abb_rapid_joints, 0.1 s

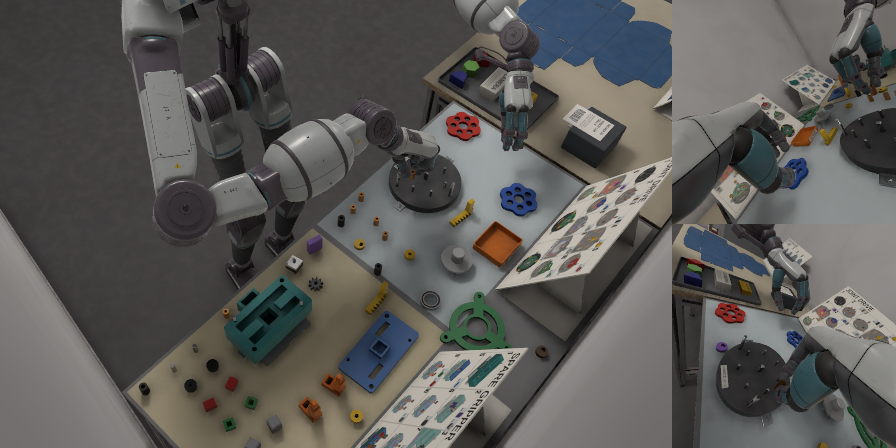R joints 69 30 -87 119 42 -58 36, 486 138 962, 2 4 -100, 54 84 4, 1, tips 21 43 153, 24 72 155, 9 56 79. L joints -4 61 -1 107 106 -33 -53, 570 390 968, 35 -32 -88, -66 58 -47, 30, tips 21 -33 153, 30 -83 155, 6 -83 155. Torso joints 569. Base. Camera 1111 -699 2249, -41 38 -83, 65 76 3
T_ROB_R: MoveAbsJ [68.8,30.1,-86.6,118.7,42.0,-58.4,36.0], vmax, fine, tool0;
T_ROB_R: g_MoveTo 0.6;
T_ROB_R: Set_thumb [21.1,43.0,152.8];
T_ROB_R: Set_index [24.1,72.0,154.8];
T_ROB_R: Set_middle [8.8,55.9,78.8];
T_ROB_L: MoveAbsJ [-3.6,61.4,-1.0,107.3,105.9,-33.5,-52.6], vmax, fine, tool0;
T_ROB_L: g_MoveTo 29.8;
T_ROB_L: Set_thumb [21.3,-32.9,153.4];
T_ROB_L: Set_index [29.6,-83.3,154.7];
T_ROB_L: Set_middle [5.8,-82.9,154.7];
Set_torso [568.6];
Set_base [0.0,0.0,0.0];

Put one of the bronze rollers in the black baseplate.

T_ROB_R: MoveAbsJ [68.6,28.9,-88.5,115.9,42.4,-54.6,33.2], vmax, fine, tool0;
T_ROB_R: g_MoveTo 0.0;
T_ROB_R: Set_thumb [22.4,50.8,150.8];
T_ROB_R: Set_index [25.1,64.3,152.5];
T_ROB_R: Set_middle [8.8,56.2,78.9];
T_ROB_L: MoveAbsJ [-3.6,61.5,-0.8,107.5,105.9,-33.4,-52.6], vmax, fine, tool0;
T_ROB_L: g_MoveTo 29.9;
T_ROB_L: Set_thumb [21.3,-32.1,153.3];
T_ROB_L: Set_index [29.6,-83.5,154.7];
T_ROB_L: Set_middle [5.7,-82.8,154.6];
